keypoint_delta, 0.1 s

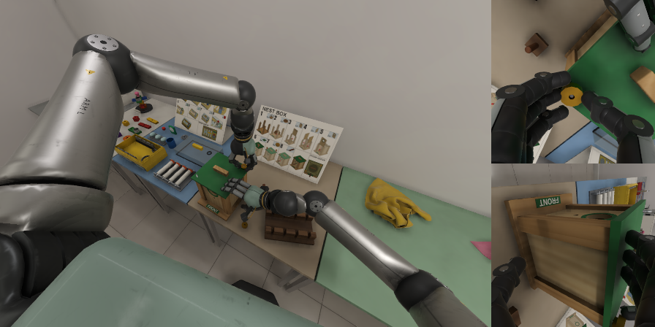R -38 587 346, -70 57 43, -49 -82 29, 109, tips 0 -64 145, 23 63 147, 0 63 146, -23 63 147. L -9 523 457, 1 100 1, -99 1 -12, 21, tips 0 18 144, 23 -12 145, 0 -20 147, -23 -11 145. Base. Head 20 48. Camera 729, 0 75 66, 100 0 0

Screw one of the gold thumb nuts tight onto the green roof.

R500509500501494498508526494t500500500i500482502m500485502r500488502 L501501500515499514482500485t500492497i500500500m500509497r500500500 B500500500
